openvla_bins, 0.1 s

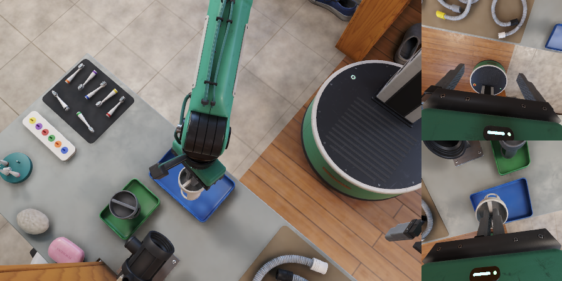R -38 82 845, -14 45 88, -67 -70 26, 6. L 328 183 579, 0 29 96, -75 -63 19, 110. Camera 972, 0 -29 -96

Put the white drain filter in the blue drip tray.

127 128 137 138 140 135 0 128 128 128 128 128 128 255
